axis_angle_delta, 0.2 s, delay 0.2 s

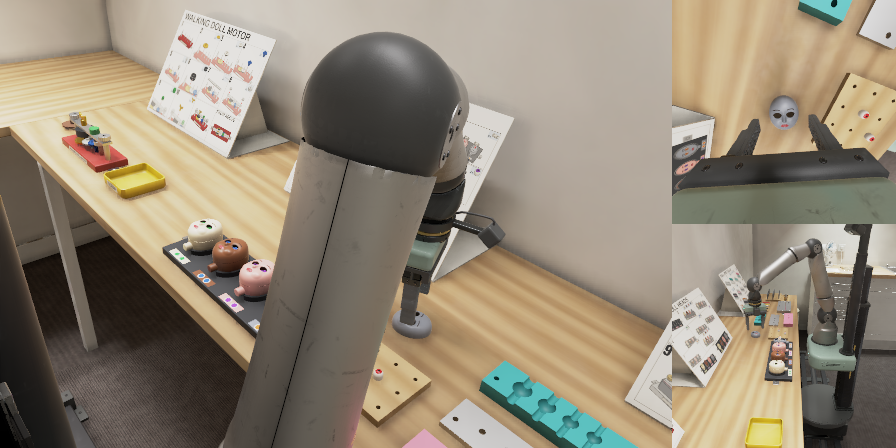R 438 162 52, 0 0 -100, -92 -40 0, 70. Base. Camera -97 -204 558, 60 61 -52, 73 -68 5

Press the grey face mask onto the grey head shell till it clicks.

position: 0.0 0.0 0.1; rotation: -0.17 -0.86 -0.48 0.1; gripper: 6.0
